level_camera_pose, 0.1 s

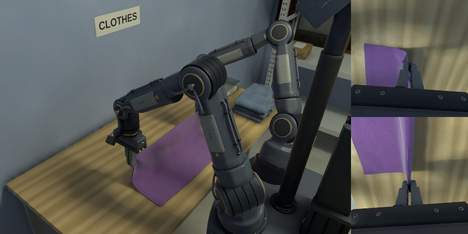R 129 726 1166, 1 100 0, -80 1 60, 5. L -132 724 820, 0 100 0, -80 0 60, 5. Base. Camera 842, 2 55 84, 100 -3 0
R532681541501600500420501560005 L467681455500600500420500560005 B500500500

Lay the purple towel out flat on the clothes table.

R528687545500600500420500559006 L463686458500600500420500560006
